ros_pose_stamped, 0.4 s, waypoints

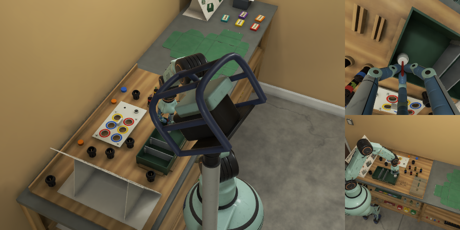R 347 -300 952, 1 -1 -100, 9 100 0, 9, tips 0 -12 146, 10 6 146, -12 7 147. Base. Camera -200 836 2313, 29 -63 -72, -90 -44 2
pose: {position: {x: 0.3471, y: -0.3002, z: 0.9520}, orientation: {x: 0.045, y: 0.999, z: -0.003, w: 0.003}}
gripper: {position: 0.0088}
thumb: {thumb_x: 0.0000, thumb_y: -0.0119, thumb_z: 0.1464}
index: {index_x: 0.0101, index_y: 0.0061, index_z: 0.1465}
middle: {middle_x: -0.0117, middle_y: 0.0069, middle_z: 0.1465}
base: {forward: 0.0000, left: 0.0000, turn_left: 0.000}

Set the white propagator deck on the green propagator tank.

pose: {position: {x: 0.3481, y: -0.2998, z: 0.9732}, orientation: {x: 0.045, y: 0.999, z: -0.003, w: 0.003}}
gripper: {position: 0.0104}
thumb: {thumb_x: 0.0000, thumb_y: -0.0131, thumb_z: 0.1467}
index: {index_x: 0.0115, index_y: 0.0066, index_z: 0.1465}
middle: {middle_x: -0.0121, middle_y: 0.0068, middle_z: 0.1465}
base: {forward: 0.0000, left: 0.0001, turn_left: 0.000}
